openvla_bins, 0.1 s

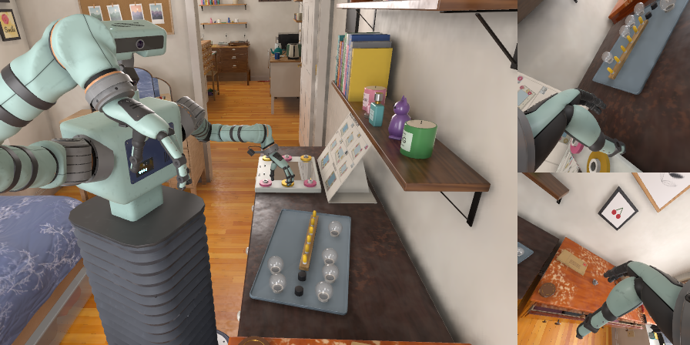R -149 1 514, 2 90 43, 88 19 -44, 81, tips 13 -10 103, 18 89 104, 3 90 105. L 87 33 1379, 2 90 43, -82 -23 52, 63, tips 12 -2 105, 18 -77 105, 3 -78 106. Base. Camera 713, -2 -90 -43

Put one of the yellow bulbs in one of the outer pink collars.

128 128 128 128 128 128 255 128 128 128 128 128 128 128 128 128 140 136 112 128 125 127 201 128 128 128 128 128 128 128 128 128 128 128 128
